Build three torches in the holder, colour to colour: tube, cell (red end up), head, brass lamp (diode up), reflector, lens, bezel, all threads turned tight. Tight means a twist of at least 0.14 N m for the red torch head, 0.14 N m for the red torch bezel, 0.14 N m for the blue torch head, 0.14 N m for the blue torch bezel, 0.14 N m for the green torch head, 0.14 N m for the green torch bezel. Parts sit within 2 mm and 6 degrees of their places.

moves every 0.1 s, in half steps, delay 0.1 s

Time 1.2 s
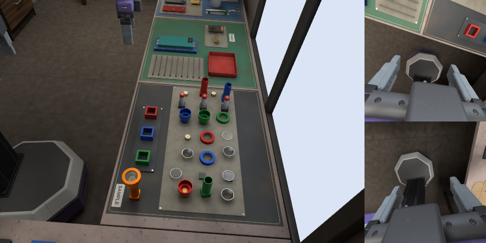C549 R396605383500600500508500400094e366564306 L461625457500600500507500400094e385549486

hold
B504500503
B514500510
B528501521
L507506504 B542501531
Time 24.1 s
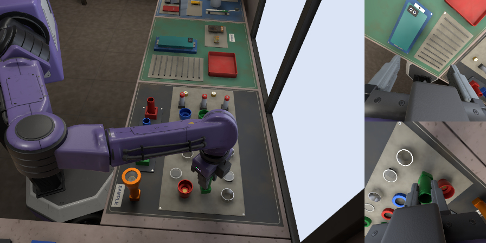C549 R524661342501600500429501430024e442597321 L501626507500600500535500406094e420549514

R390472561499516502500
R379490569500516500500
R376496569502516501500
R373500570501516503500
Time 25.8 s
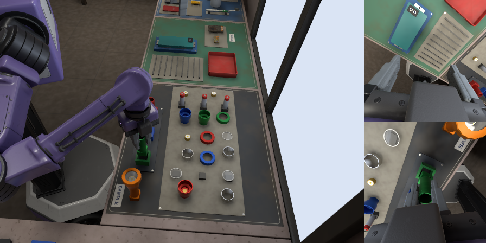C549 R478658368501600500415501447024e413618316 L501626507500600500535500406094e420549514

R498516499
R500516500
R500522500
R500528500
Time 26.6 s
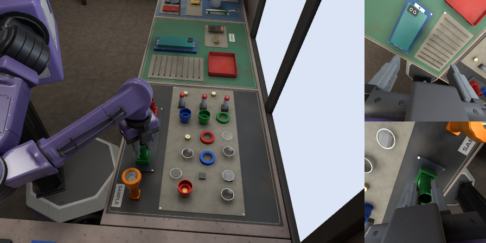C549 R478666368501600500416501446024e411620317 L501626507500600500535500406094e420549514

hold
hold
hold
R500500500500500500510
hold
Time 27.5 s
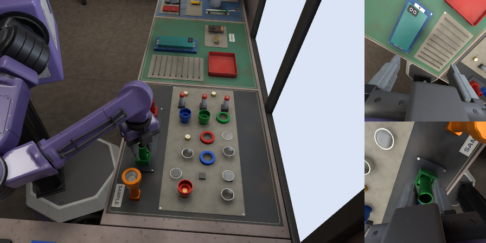C549 R478668368501600500416501446034e411620317 L501626507500600500535500406094e420549514

R509452509
R528442524
R556448548
R580462571
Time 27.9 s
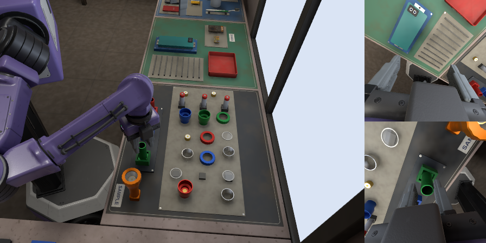C549 R479661369501600500416501446034e414618316 L500625507500600500535500406094e420549514

R607474587499498497500
R613490593 L507506508
R609494588 L503502504
R607494585
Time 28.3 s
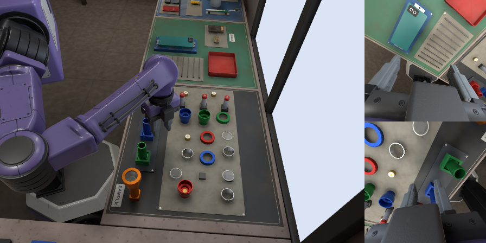C549 R491657380500600499416499445034e438602319 L501626507500600500535500406094e420549514

R605496588
R609500593
R610504596 L502502501
R611504598
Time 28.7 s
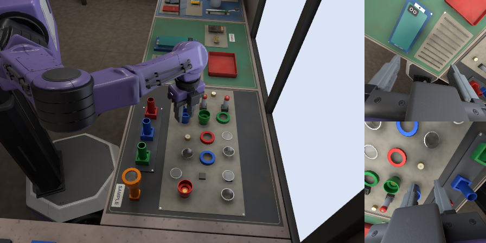C549 R511656395499600499416499446034e458578335 L500625507500600500535500406094e420549514

R609504597
R607504596
R604506595
R603508592
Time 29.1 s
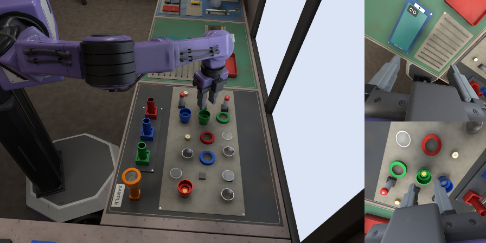C549 R529656410499600499416499446034e472575355 L501625507500600500535500406094e420549514

R591512581
R571516563
R546516541
hold
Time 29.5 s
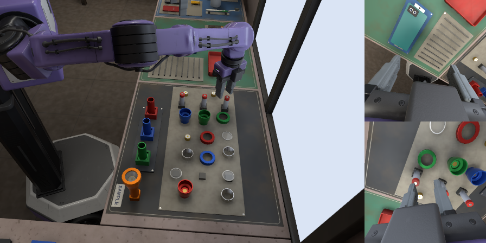C549 R544658424499600499416499446034e480580375 L501626507500600500535500406094e420549514

hold
hold
hold
hold
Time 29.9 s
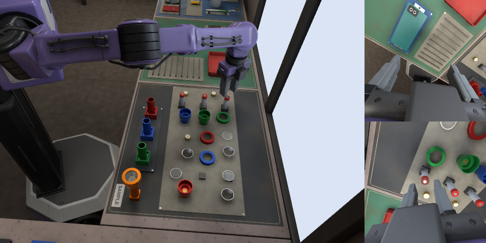C549 R547659427500600500416500446034e481582380 L501625507500600500535500406094e420549514

R504516497
R505528496
R502538496
R501536498
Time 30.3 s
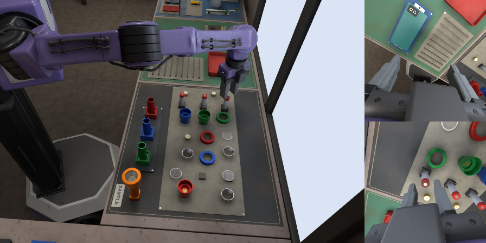C549 R547662426500600500416500446034e481583380 L501625507500600500535500406094e420549514

R500524500
hold
hold
hold
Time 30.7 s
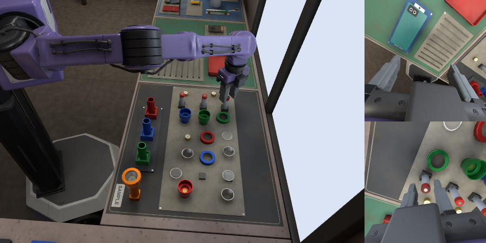C549 R547666426500600500416500446034e481586380 L501625507500600500535500406094e420549514

R500500500500500500478
hold
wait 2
R498496499
R500480500500500500493
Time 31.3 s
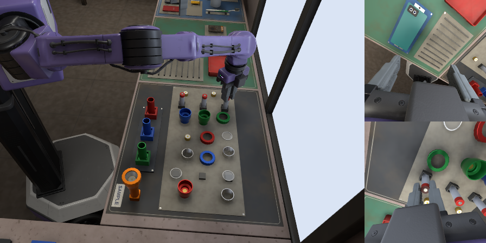C549 R547666426500600500416500446017e481586380 L501625507500600500535500406094e420549514

R498456499
R488422496500500500504
R473398488
R446392473
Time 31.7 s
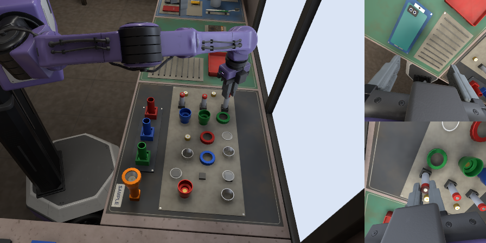C549 R547660426500600500416500446017e481583379 L501626507500600500535500406094e420549514

R420406459
R395430446
R380450440
R371470435
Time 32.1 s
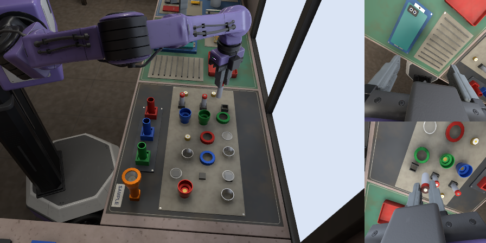C549 R536644420501600500416501446017e475571365 L501625507500600500535500406094e420549514

R367482435
R368492433
R367496435
R366500432
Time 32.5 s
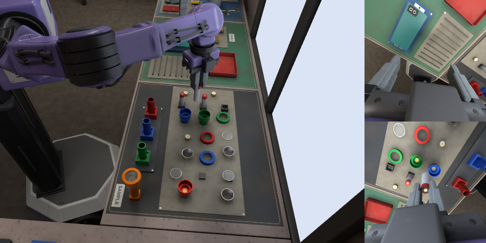C549 R515640410501600500416501446017e463569345 L501625507500600500535500406094e420549514

R365502434
R369502436e416610403
R377504442e422642417
R398508454e433640443
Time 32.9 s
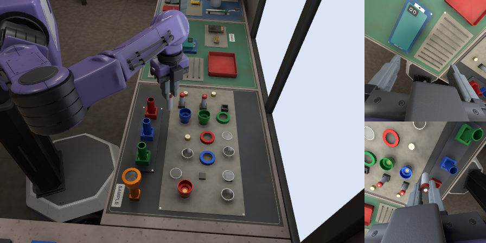C549 R494640399501600500416501446017e449580327 L501625507500600500535500406094e420549514

R423512465499502502500e447612467
R454510480e467564485
hold
R491502495
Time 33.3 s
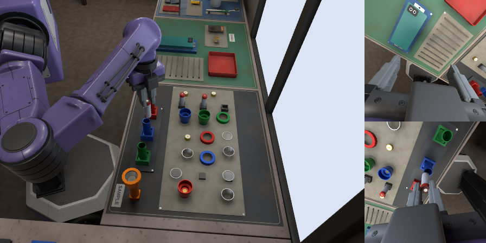C549 R480641392501600501416501446017e440600320 L501625507500600500535500406094e420549514

hold
hold
hold
R501510498
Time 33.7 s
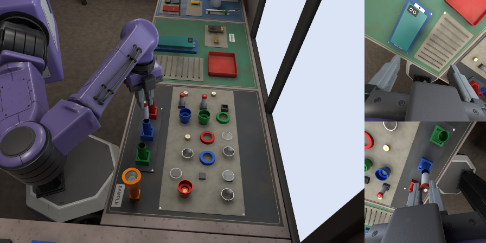C549 R479641392500600500416500446017e439601319 L501625507500600500535500406094e420549514

R502522496
R502536496
R501546498
R500552500
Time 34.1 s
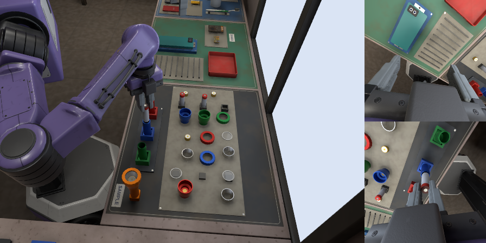C549 R479645391500600500416500446017e438602319 L501625507500600500535500406094e420549514

R499556502
R497556501
R498554499
R500542500
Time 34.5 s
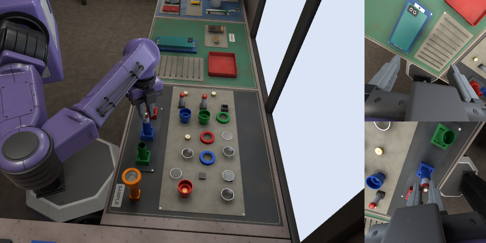C549 R479654391500600500416500446017e437604319 L501625507500600500535500406094e420549514

R500528500
R500514500
R500506500
hold
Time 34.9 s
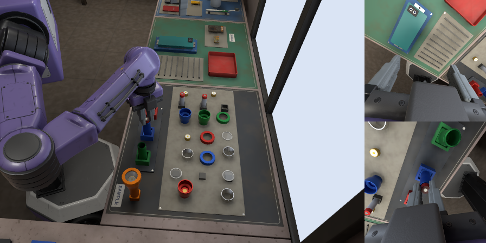C549 R479659391500600500416500446017e437605319 L501625507500600500535500406094e420549514

hold
hold
R500500500500500500517
hold
hold
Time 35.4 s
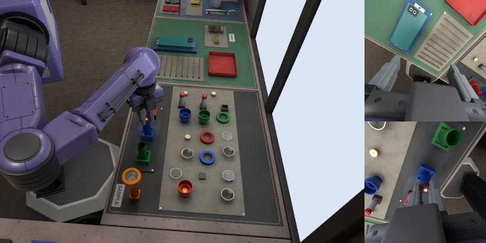C549 R479659391500600500416500446031e436605319 L501625507500600500535500406094e420549514

hold
R501492503
R505478507
R520468527
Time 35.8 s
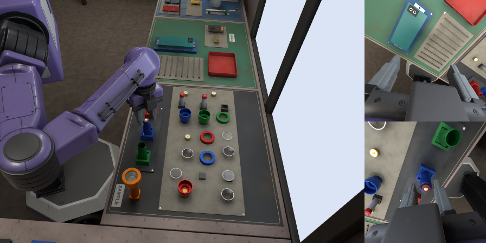C549 R479659391500600500416500446034e437605319 L501625507500600500535500406094e420549514

R539470553
R560478578
R573486596
R578494608
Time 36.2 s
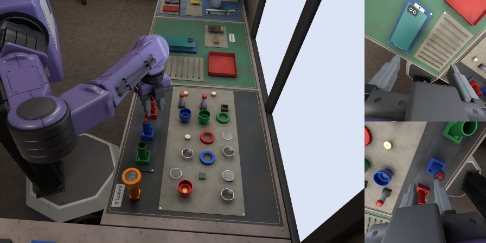C549 R486654399500600499416500446034e447589324 L501625507500600500535500406094e420549514

R579500615
R577506614
R575512609
R563520593
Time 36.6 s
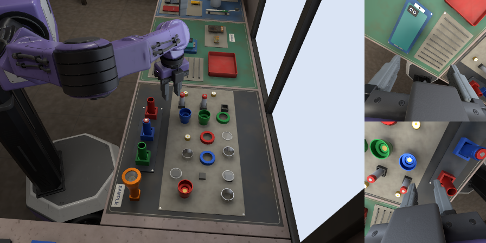C549 R499654417500600499416499446034e464572344 L501625507500600500535500406094e420549514

R549528570
R529526543
R515518522
R505508507
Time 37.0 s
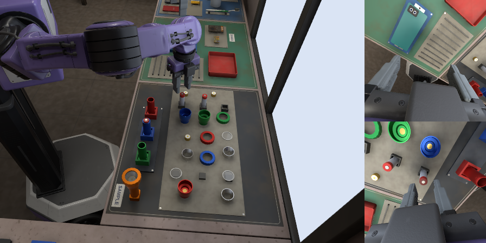C549 R507658428500600500416500446034e472572358 L501626507500600500535500406094e420549514

hold
hold
R501514498
R501528498
R501538498
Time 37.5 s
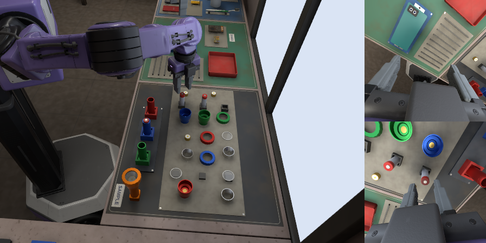C549 R507659429500600500416500446034e473572359 L501625507500600500535500406094e420549514

R501536498
R500524500
hold
hold
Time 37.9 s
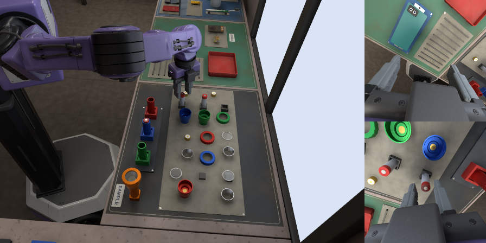C549 R507665428500600500416500446034e474575360 L501625507500600500535500406094e420549514

hold
R500500500500500500478
hold
hold
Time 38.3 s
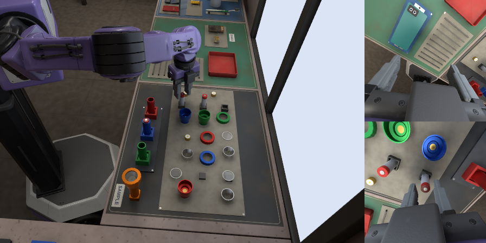C549 R507665428500600500416500446019e474575360 L501625507500600500535500406094e420549514

hold
R500498500
R500482500500500500493
R500462500
R498430499500500500504
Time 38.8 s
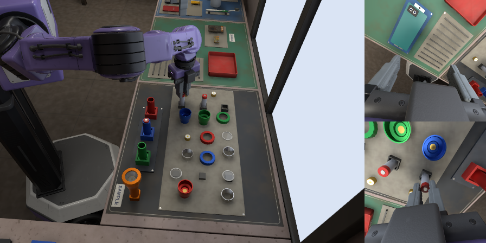C549 R507664428500600500416500446017e474575360 L501626507500600500535500406094e420549514

R491406495
R476392489
R457392479
R429414466
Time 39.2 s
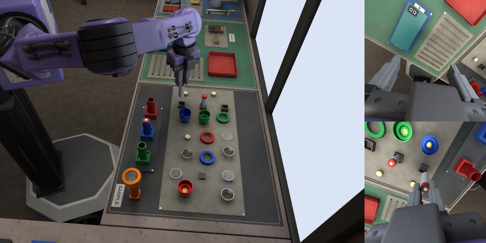C549 R505649427500600500416501446017e470569356 L501626507500600500535500406094e420549514

R407440454e450496425
R394470447
R394488447
R412504457
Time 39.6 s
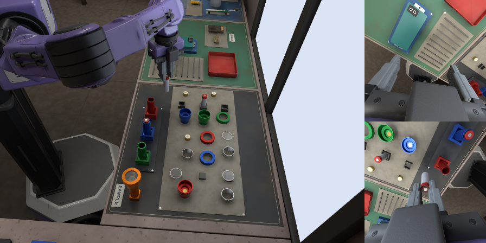C549 R491640420501600501416501446017e462567345 L501625507500600500535500406094e420549514

R435510469
R461512484
hold
hold
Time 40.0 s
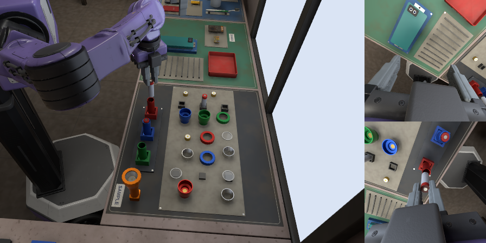C549 R481641415500600500416500446017e457571336 L501625507500600500535500406094e420549514

hold
hold
R500510500
R500520500
R500536500
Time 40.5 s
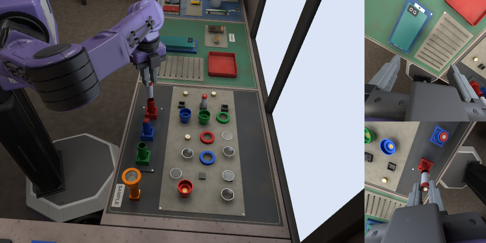C549 R480642415500600500416500446017e456571336 L501625507500600500535500406094e420549514

R500546500
R498554499
R498556499
R498558499
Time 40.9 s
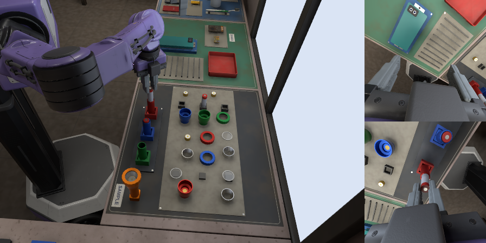C549 R480649415500600500416500446017e458573337 L501625507500600500535500406094e420549514

R500556500
R500544500
R500528500
R500514500
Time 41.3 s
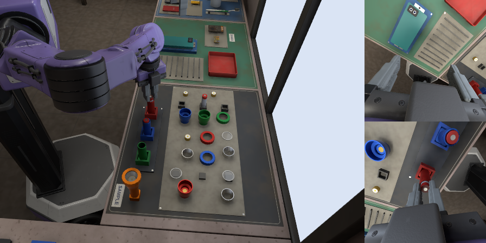C549 R480658415500600500416500446017e460575338 L501625507500600500535500406094e420549514

hold
hold
hold
R500500500500500500517
hold
